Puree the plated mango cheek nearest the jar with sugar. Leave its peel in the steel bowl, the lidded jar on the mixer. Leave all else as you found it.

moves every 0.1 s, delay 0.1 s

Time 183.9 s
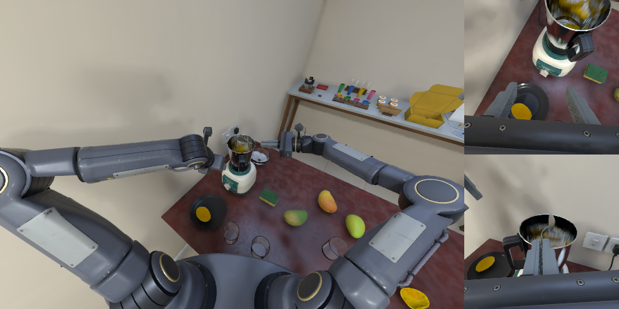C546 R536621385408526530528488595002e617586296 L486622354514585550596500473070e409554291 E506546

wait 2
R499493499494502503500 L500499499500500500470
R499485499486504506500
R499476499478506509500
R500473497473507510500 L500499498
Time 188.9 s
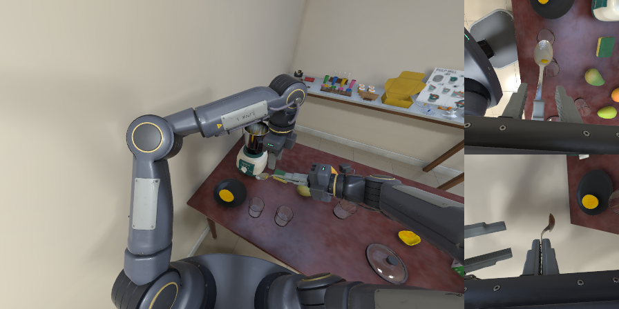C546 R548610332426544551535590474002e570535245 L538600339507600495559500581040e461558321 E506546

B492510495
hold
hold
hold
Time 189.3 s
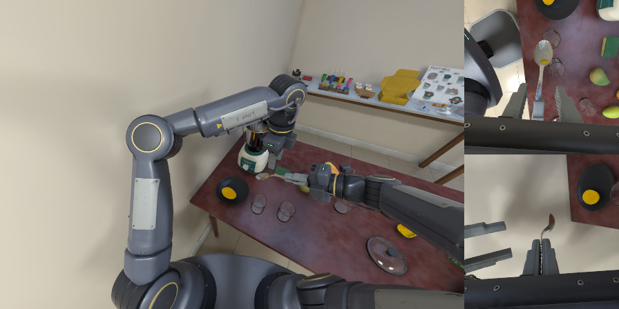C546 R548610332426544551535590474002e569535244 L538601339507600495559500581040e460558320 E506546

hold
hold
hold
hold
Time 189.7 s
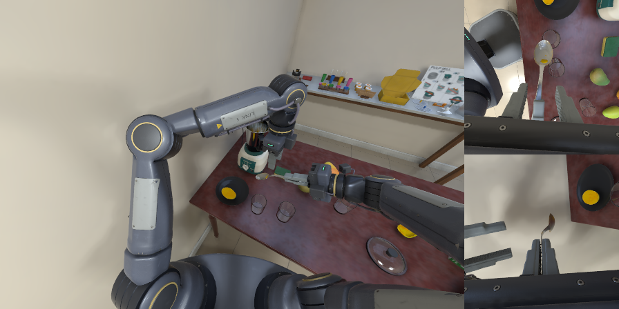C546 R547610331426544551535590474002e569535245 L538600339507600495559500581040e460558320 E506546

hold
E486501
E459503
E425507
E401509
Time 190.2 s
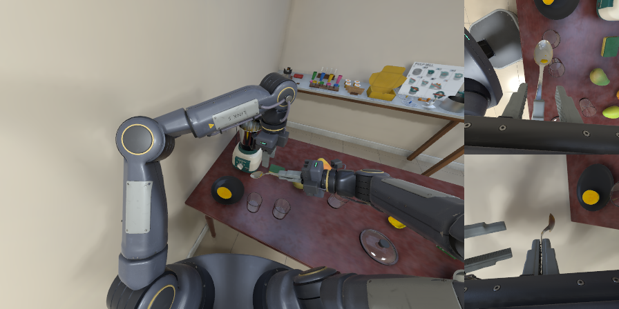C546 R535610336420544541538590479002e567535253 L524600343508600496548500588040e450558314 E498546

E396510
E411508
E443505
hold
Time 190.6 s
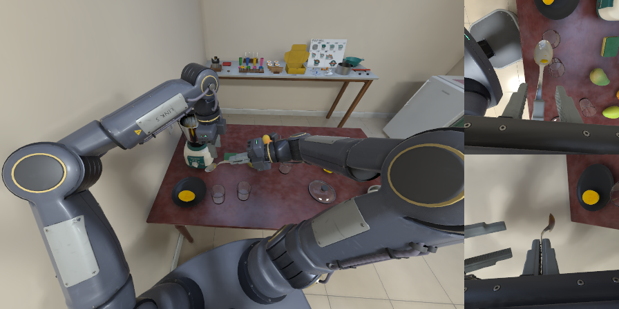C548 R497610342411544511543590493002e557535275 L485600344509600499514500599040e425557291 E478548

hold
hold
hold
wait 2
L500506498
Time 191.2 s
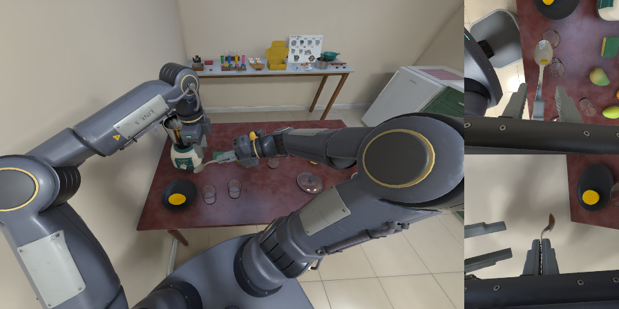C549 R490610341410544505543590496002e554535279 L478600343509600499508500600040e422557286 E474549

L501513498
L501521498
L501526499
L501529499
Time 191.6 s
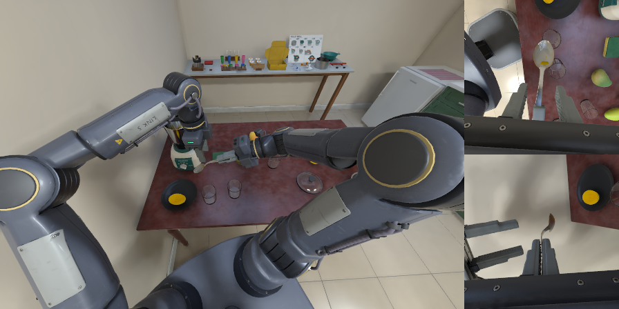C549 R490610341410544505543590496002e554535279 L479608343509600499508500600040e420559287 E474549

L502528498
L502524498
L501517499
L500509499
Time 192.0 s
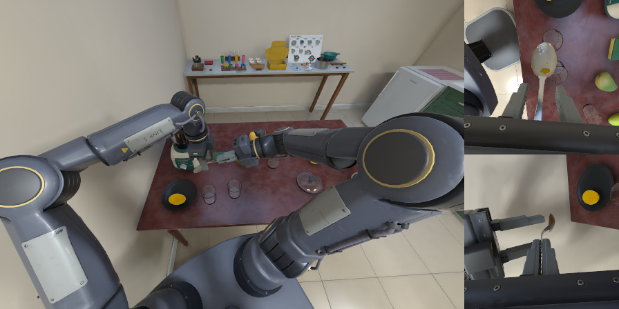C549 R490610341410544505543590496002e554535279 L479617342509600499508500600040e418560288 E474549

hold
hold
L500499498
L500499498500500501460
hold
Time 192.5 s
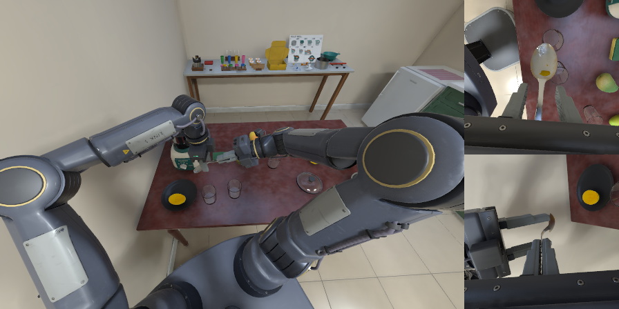C549 R490610341410544505543590496002e554535279 L479619342509600499508500600040e418561288 E474549

L500499499
hold
hold
hold
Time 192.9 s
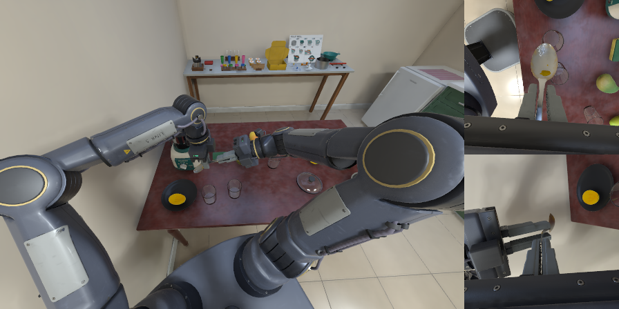C549 R490610341410544505544590496002e554535279 L479619342508600499508500600011e419561288 E474549

hold
hold
hold
R500498498500500501524
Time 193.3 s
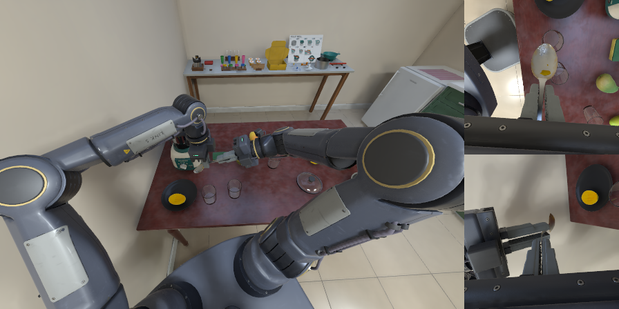C549 R490610341410544505544590496002e554535278 L479618342508600499508500600009e419561288 E474549

hold
hold
hold
hold
